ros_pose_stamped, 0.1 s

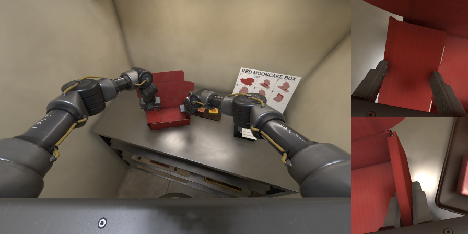R 688 -72 873, 50 8 -86, 16 -99 0, 9. L 639 142 938, 20 5 -98, 11 -99 -3, 62. Base. Head 0 54. Camera 114 -1 1594, 59 0 -81, 0 -100 0
right_pose: {position: {x: 0.6884, y: -0.0723, z: 0.8730}, orientation: {x: -0.962, y: -0.077, z: -0.261, w: 0.020}}
right_gripper: {position: 0.0093}
left_pose: {position: {x: 0.6387, y: 0.1422, z: 0.9375}, orientation: {x: -0.993, y: -0.054, z: -0.103, w: 0.021}}
left_gripper: {position: 0.0624}
base: {forward: 0.0000, left: 0.0000, turn_left: 0.000}
head: {pan: -0.001, tilt: 0.950}

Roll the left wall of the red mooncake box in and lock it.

right_pose: {position: {x: 0.6900, y: -0.0699, z: 0.8646}, orientation: {x: -0.960, y: -0.079, z: -0.268, w: 0.022}}
right_gripper: {position: 0.0078}
left_pose: {position: {x: 0.6446, y: 0.1409, z: 0.9190}, orientation: {x: -0.993, y: -0.057, z: -0.104, w: 0.010}}
left_gripper: {position: 0.0616}
base: {forward: 0.0001, left: 0.0000, turn_left: 0.000}
head: {pan: 0.002, tilt: 0.949}
